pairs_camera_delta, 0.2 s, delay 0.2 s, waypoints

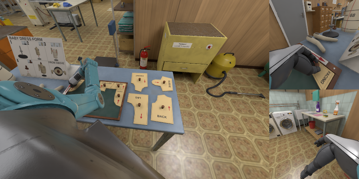R 386 370 312, 53 17 83, 54 68 -49, 96, tips 15 -12 123, 21 106 124, 4 106 125. L -440 -47 728, -49 26 83, 53 -67 52, 10, tips 15 -32 125, 21 -59 125, 4 -56 125. Base. Head 38 50. Camera 565, 0 -64 -77

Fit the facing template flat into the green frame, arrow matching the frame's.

R: position x=+0 y=+0 z=+0 rotation rx=+0.3 ry=+0.0 rz=+0.0 | L: position x=-1 y=+0 z=+2 rotation rx=-0.1 ry=-0.8 rz=+0.0 grip=-10 thumb thumb_x=+0 thumb_y=-3 thumb_z=+0 index index_x=+0 index_y=+2 index_z=+0 middle middle_x=+0 middle_y=+1 middle_z=+0 | base forward=+0 left=+0 turn_left=+0.0 | head pan=-0.4 tilt=+0.1
